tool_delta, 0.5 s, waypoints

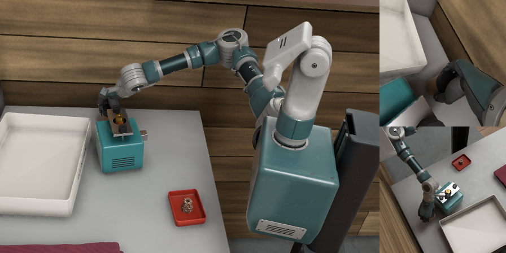R -183 891 1226, 0 100 -2, -71 2 70, 52, tips 15 10 124, 21 76 125, 4 77 125, -12 71 122, -28 72 109. Base. Camera 953, 6 59 80, 99 -11 0

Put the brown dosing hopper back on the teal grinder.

R501499493500500500485t501524497i500485497m500491498r500498500l500500500 B500500500
